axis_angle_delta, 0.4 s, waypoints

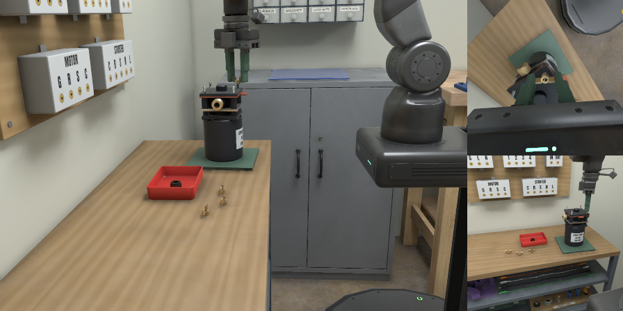R 492 -43 212, 0 0 -100, -83 56 0, 31. Camera 439 1137 370, 6 -95 -30, -100 -5 -3

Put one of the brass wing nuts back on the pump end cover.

position: 0.0 0.0 -0.9; rotation: 0.00 0.00 -1.00 27.5; gripper: 0.0
